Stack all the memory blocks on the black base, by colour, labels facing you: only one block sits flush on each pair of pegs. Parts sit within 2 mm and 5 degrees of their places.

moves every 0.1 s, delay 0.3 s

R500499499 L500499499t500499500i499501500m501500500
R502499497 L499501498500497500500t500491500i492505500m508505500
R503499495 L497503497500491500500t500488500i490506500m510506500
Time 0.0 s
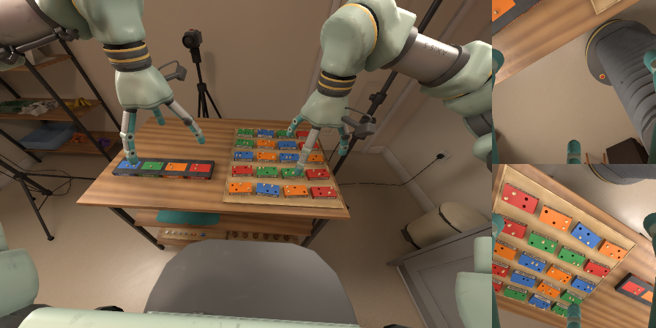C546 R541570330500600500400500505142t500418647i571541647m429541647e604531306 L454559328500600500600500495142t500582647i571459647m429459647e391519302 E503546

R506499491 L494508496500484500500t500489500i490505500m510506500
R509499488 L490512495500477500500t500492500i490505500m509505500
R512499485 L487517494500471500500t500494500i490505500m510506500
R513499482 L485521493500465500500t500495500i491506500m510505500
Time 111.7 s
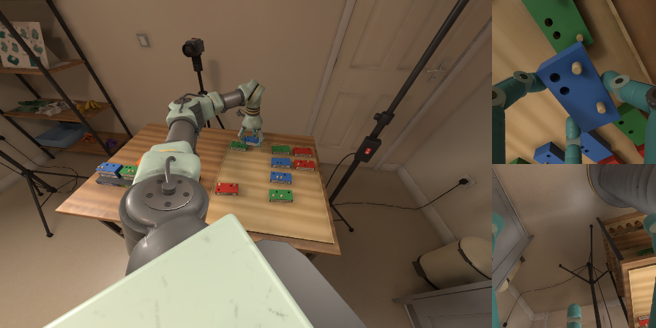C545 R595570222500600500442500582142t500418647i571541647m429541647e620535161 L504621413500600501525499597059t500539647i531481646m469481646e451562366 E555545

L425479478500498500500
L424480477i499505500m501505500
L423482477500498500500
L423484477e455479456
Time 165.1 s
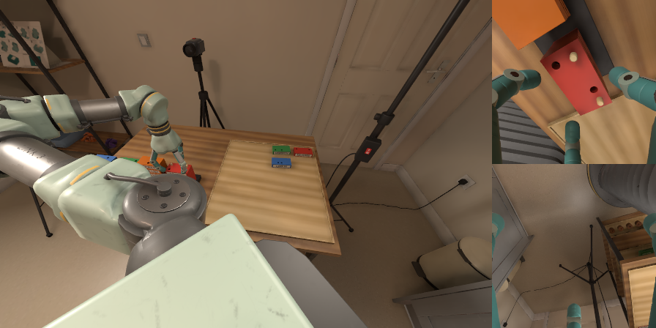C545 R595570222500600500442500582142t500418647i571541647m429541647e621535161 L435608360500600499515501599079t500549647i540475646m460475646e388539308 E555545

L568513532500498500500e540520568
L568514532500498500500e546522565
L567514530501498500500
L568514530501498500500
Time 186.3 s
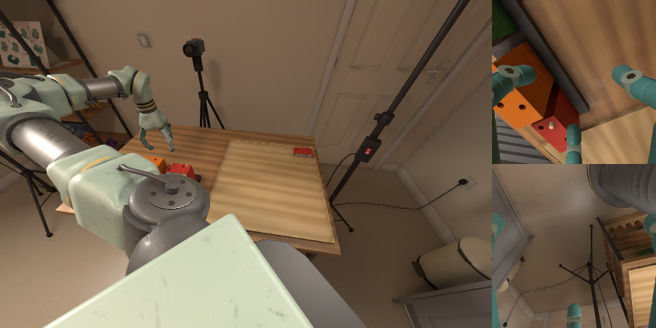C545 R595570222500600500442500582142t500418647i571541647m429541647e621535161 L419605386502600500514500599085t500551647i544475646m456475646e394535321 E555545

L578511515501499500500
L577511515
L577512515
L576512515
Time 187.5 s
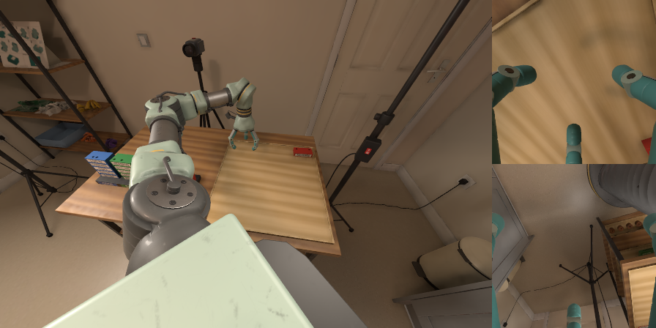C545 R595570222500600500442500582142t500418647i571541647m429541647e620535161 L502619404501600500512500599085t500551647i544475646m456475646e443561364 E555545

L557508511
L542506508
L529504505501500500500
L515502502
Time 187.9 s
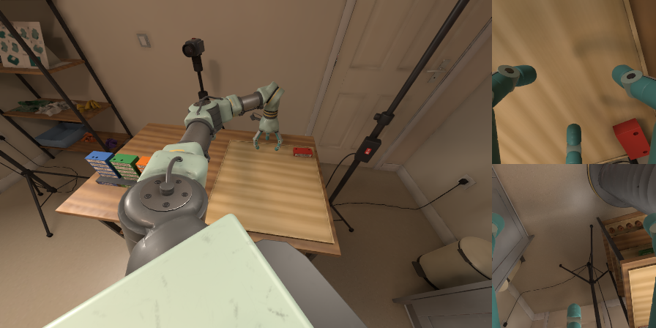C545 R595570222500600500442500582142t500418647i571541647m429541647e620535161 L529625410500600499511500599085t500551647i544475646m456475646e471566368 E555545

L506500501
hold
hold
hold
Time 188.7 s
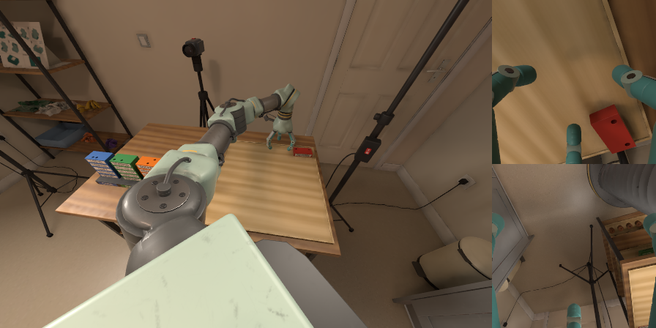C545 R595570222500600500442500582142t500418647i571541647m429541647e620535161 L541627413500600500511500599085t500551647i544475646m456475646e487566367 E555545

B537465500
B539462500
B536465500
B528473500
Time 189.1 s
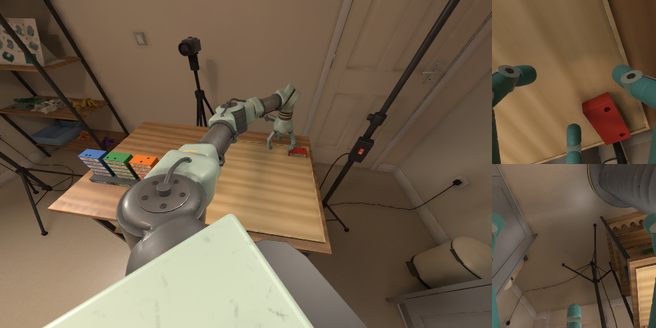C545 R596570221500600500442501582142t500418647i571541647m429541647e620535160 L543627413501600500511500599085t500551647i544475646m456475646e488566367 E555545

B517485500
hold
hold
hold
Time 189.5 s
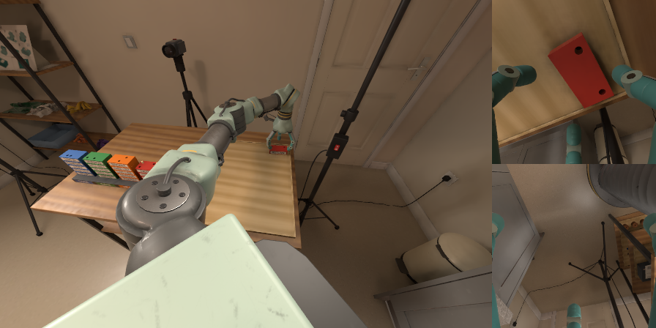C545 R594571222499600500442499582142t500418647i571541647m429541647e616535162 L540627413499600500511500599085t500551647i544475646m456475646e482566368 E555545

hold
hold
hold
hold
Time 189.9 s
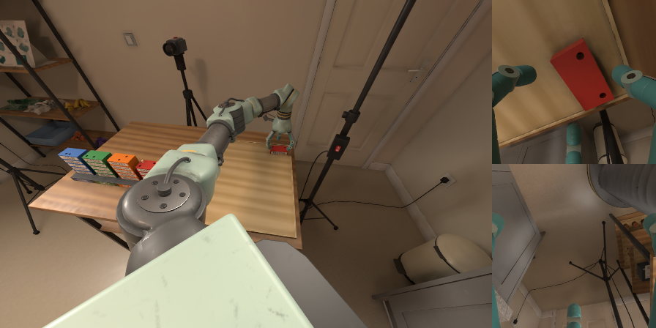C545 R595570221500600500442500582142t500418647i571541647m429541647e621535160 L542627413501600500511500599085t500551647i544475646m456475646e488566367 E555545

hold
hold
hold
hold
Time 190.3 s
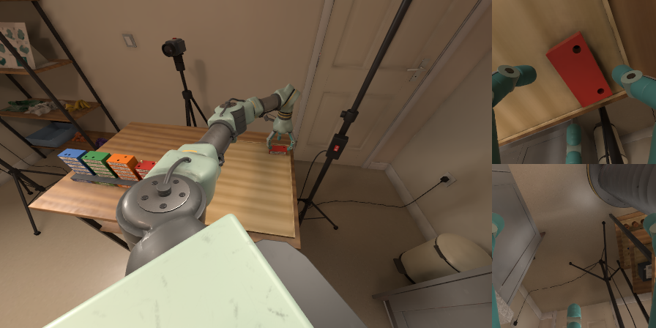C545 R595570222500600500442500582142t500418647i571541647m429541647e619535161 L541627413500600500511500599085t500551647i544475646m456475646e487566367 E555545

hold
L500510499t500499500i498501500m502501500
L500521499t500495500i493504500m506504500
L500527499t500499500i498501500m501501500
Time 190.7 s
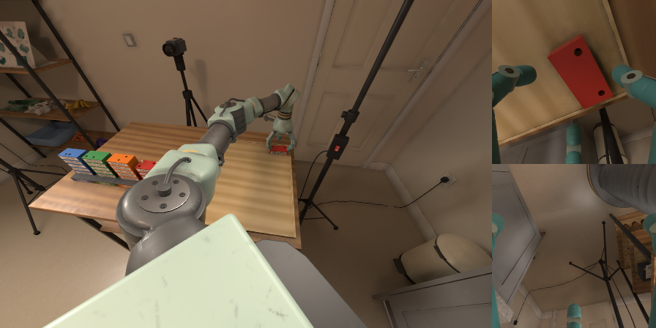C545 R595570222500600500442500582142t500418647i571541647m429541647e620535161 L541627413500600500511500599085t500551647i544475646m456475646e487566367 E555545

L500523499t500495500i494503500m506503500
L499514499t500499500i501499500m500499500
L499505498m499500500
Lm498499500
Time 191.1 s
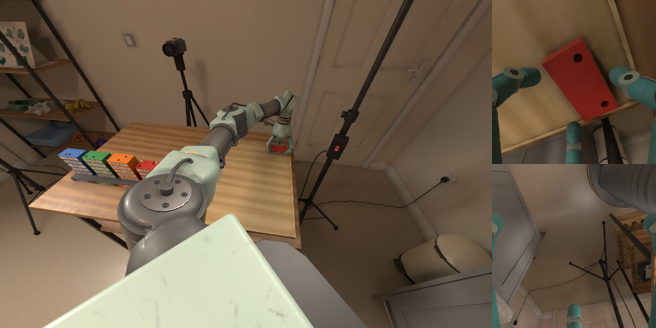C545 R595570222500600500442500582142t500418647i571541647m429541647e620535161 L542634413500600500511500599078t500548647i540477646m459477647e488570366 E555545

hold
hold
hold
hold
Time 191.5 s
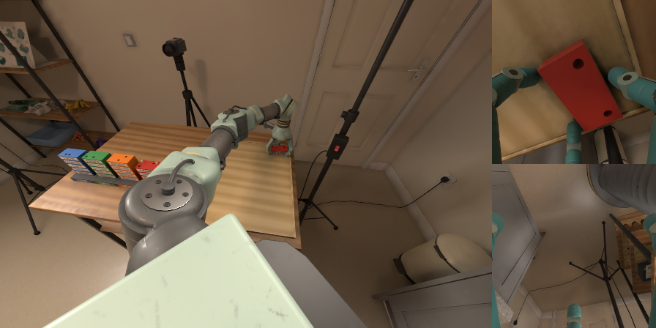C545 R595570222500600500442500582142t500418647i571541647m429541647e620535161 L542637413500600500511500599078t500547647i540477646m460477647e489572366 E555545

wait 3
Lt500491500i493504501m507504500
Lt500488500i490506501m510506500
Lt500489500i490506500m510506500
L498497499t500497499i496503499m504503499
L494491497t500496498i497503498m503503498
L488485495i498503499m502503499
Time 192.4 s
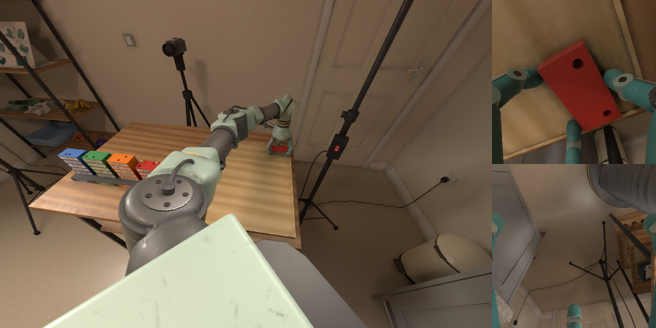C545 R595570222500600500442500582142t500418647i571541647m429541647e620535161 L542637413500600500511500599065t500540647i535479647m465479647e489572366 E555545

L477478491t500492498i497504499m504504499
L464475486t500492499
L449473481
L438473477t500493499i497505499m502505499
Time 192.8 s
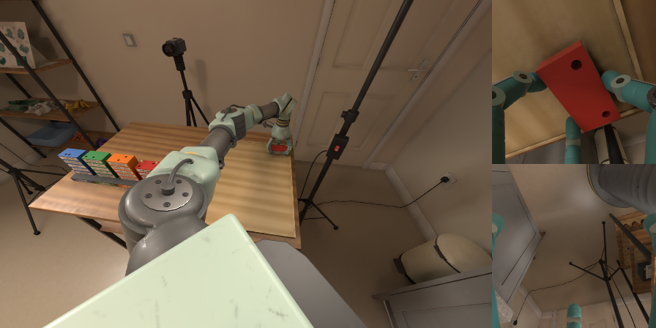C545 R595570222500600500442500582142t500418647i571541647m429541647e620535161 L540635412500600500511500599059t500539646i531481646m469481646e486571366 E555545

L431474475
L428475473
L428477473499501500500
L428478473
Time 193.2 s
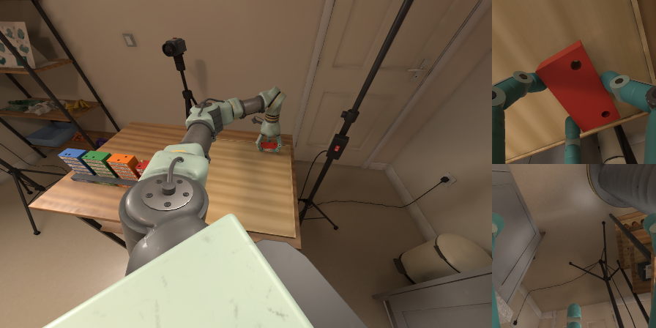C545 R595570222500600500442500582142t500418647i571541647m429541647e620535161 L524626407500600501511499599058t500539647i531481646m469481646e465566368 E555545

L428479473i499505500m501505500
L427480473499501501500
L427481473
L427482473
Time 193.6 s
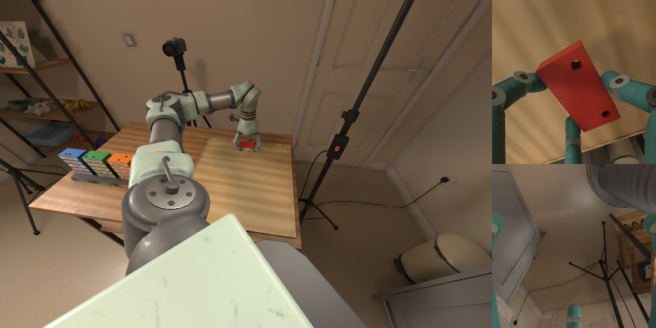C545 R595570222500600500442500582142t500418647i571541647m429541647e620535161 L499618398501600501512499599058t500539647i531481646m469481646e438559362 E555545

L427483472
L427484472500501500500e452473449
L427485473
L427487473
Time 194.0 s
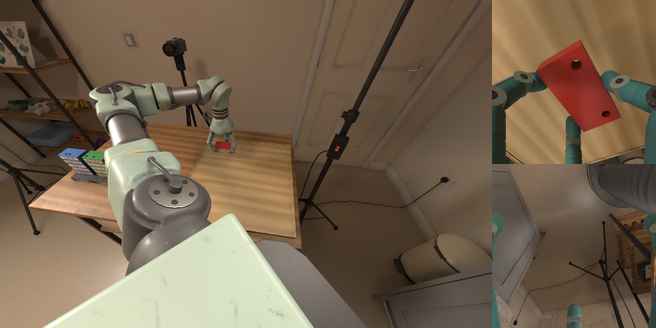C545 R595570222500600500442500582142t500418647i571541647m429541647e621535161 L473612389500600501513499599058t500539647i531481647m469481646e415547349 E555545

L426489473
L426490472e471483442
L426492472500501500500e476488444
L428495473e480492447
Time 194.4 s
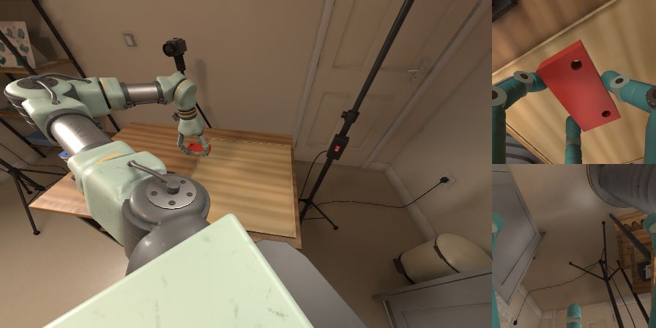C545 R595570222500600500442500582142t500418647i571541647m429541647e621535161 L447607379500600501513499599058t500539647i531481647m469481646e399537329 E555545

L435499476e486494456
L445502479e490496465
L459504484e494499477
L471505489e496501485
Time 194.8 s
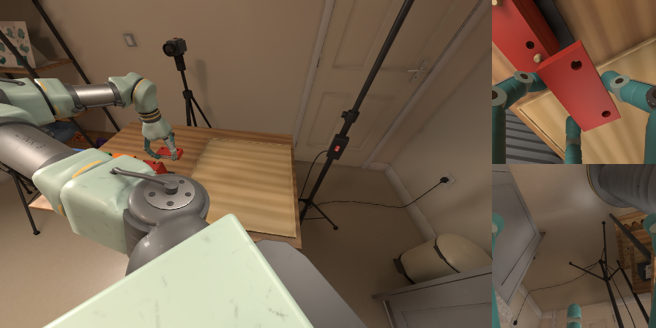C545 R595570222500600500442500582142t500418647i571541647m429541647e621535161 L421605370500600501514499599058t500539647i531481647m469481646e389532308 E555545

L484503494e498501493
L493501497500501501500e499501497
hold
hold
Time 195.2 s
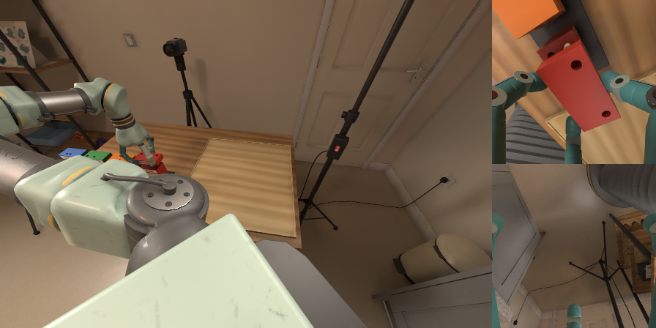C545 R596570222500600500442500582142t500418647i571541647m429541647e621535161 L405607364500600501514499599058t500539647i531481647m469481646e387531298 E555545

hold
hold
L500500499
L501502499
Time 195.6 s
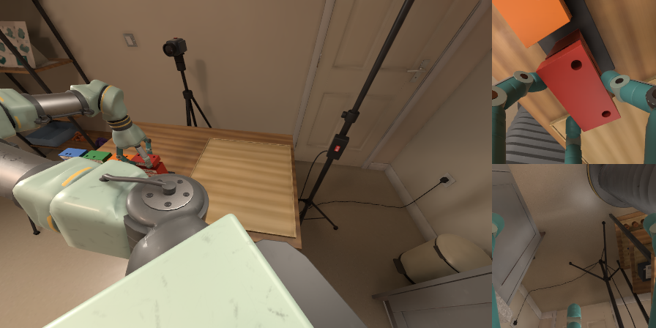C545 R595570222500600500442500582142t500418647i571541647m429541647e621535161 L403607364500600500515500599058t500539647i531481647m469481646e386532297 E555545

L501504499
L500505499
L500505499
L500505499
L500504498
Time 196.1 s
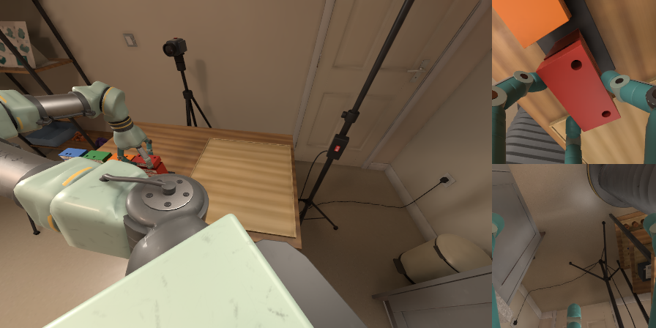C545 R595570222500600500442500582142t500418647i571541647m429541647e621535161 L403609364500600500515500599058t500539647i531481647m469481646e386532297 E555545

hold
hold
hold
L499499499t500495499i499504499m501504499
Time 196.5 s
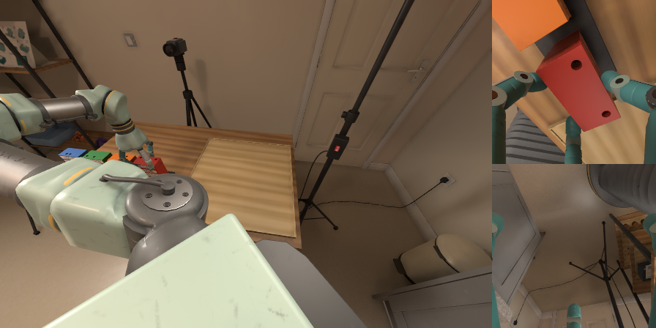C545 R595570222500600500442500582142t500418647i571541647m429541647e621535161 L403611364500600500515500599058t500539647i531481647m469481646e386533298 E555545

Lt500498500i500501500m500501500
Lt500501500i501500500m499500500
L500497499t500502500i502499500m498499500
L500488499t500503500i503498500m497498500
L500476499t500504500i504498500m496498500
L498460499t500510500i511494500m489494500
L495448499i510495500m490495500e507473495
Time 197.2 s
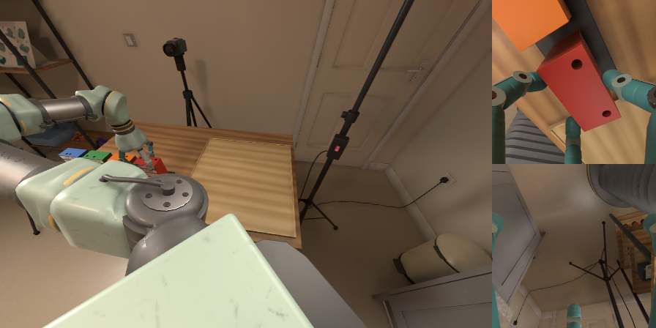C545 R596570222500600500442500582142t500418647i571541647m429541647e621535161 L403611364500600500515500599062t500541647i532480647m468480646e386533298 E555545

L489442500e508470494
L481442501i503499500e510470495
L470451503e510473498
L463462504m499500500e509480502
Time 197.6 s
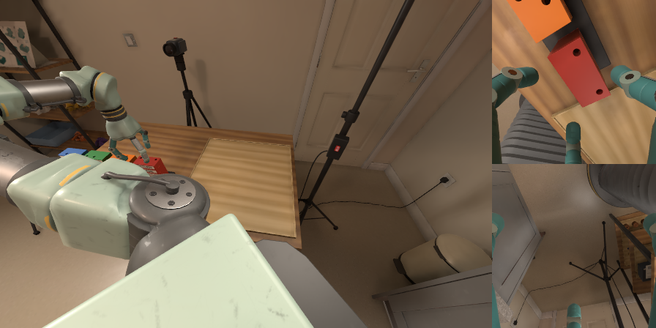C545 R596570222500600500442500582142t500418647i571541647m429541647e621535161 L402597364499600500515500599083t500551647i542475647m458475647e387526296 E555545

L464475505e506488505
L471486504e503495506
L483494501
L492498500
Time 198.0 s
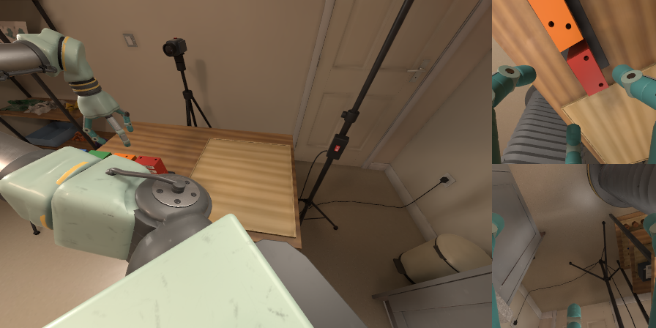C545 R595570222500600500442500582142t500418647i571541647m429541647e621535162 L392580365500600500515500599086t500551647i544474647m456474646e391517295 E555545

hold
hold
hold
hold
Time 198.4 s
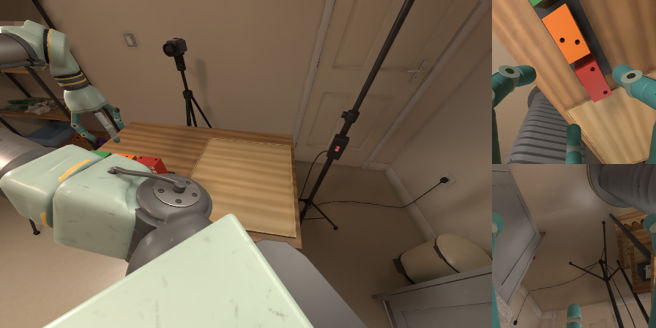C545 R596570222500600500442500582142t500418647i571541647m429541647e621535161 L386578366500600500515500599086t500551647i544474647m456474646e392516296 E555545

hold
hold
hold
hold
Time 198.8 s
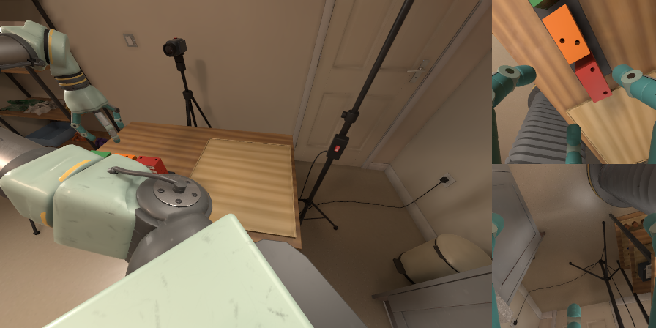C545 R596570222500600500442500582142t500418647i571541647m429541647e621535161 L386578366500600500515500599086t500551647i544474647m456474646e391516296 E555545

hold
hold
hold
hold
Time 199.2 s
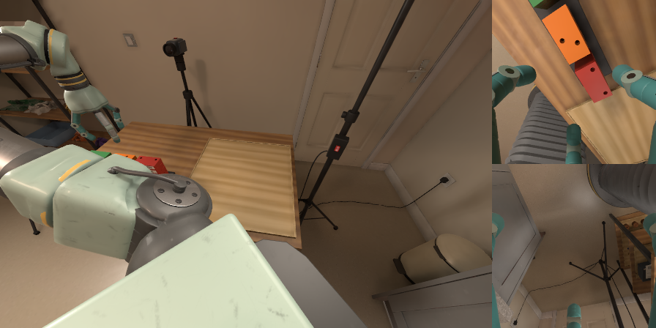C545 R596570222500600500442500582142t500418647i571541647m429541647e621535161 L386578366500600500515500599086t500551647i544474647m456474646e391516296 E555545

done
